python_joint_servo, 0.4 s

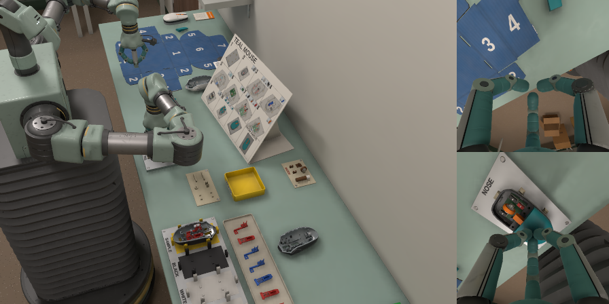R joints 84 21 -89 123 -133 113 54, 366 -42 71, 0 0 -100, -98 -19 0, 5, tips 0 -10 147, 9 5 147, -10 6 147. L joints 113 74 -111 124 -118 106 -80, 373 374 131, 0 -1 -100, -8 -100 1, 14, tips 0 15 132, 13 -8 132, -13 -7 133. Torso joints 315. Base. Camera 185 -1222 1175, 25 67 -70, 94 -33 1
right.servo_j([1.459, 0.372, -1.551, 2.148, -2.317, 1.970, 0.940])
right.gripper.move(0.005)
right.move_thumb(0.000, -0.010, 0.147)
right.move_index(0.009, 0.005, 0.147)
right.move_middle(-0.010, 0.006, 0.147)
left.servo_j([1.964, 1.296, -1.929, 2.156, -2.057, 1.849, -1.394])
left.gripper.move(0.014)
left.move_thumb(0.000, 0.015, 0.132)
left.move_index(0.013, -0.008, 0.132)
left.move_middle(-0.013, -0.007, 0.133)
torso.move(0.315)
base.move(0.000, 0.000, 0.000)

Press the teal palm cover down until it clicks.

right.servo_j([1.454, 0.373, -1.555, 2.150, -2.322, 1.967, 0.943])
right.gripper.move(0.004)
right.move_thumb(0.000, -0.010, 0.146)
right.move_middle(-0.009, 0.005, 0.146)
left.move_index(0.014, -0.008, 0.132)
left.move_middle(-0.013, -0.007, 0.132)
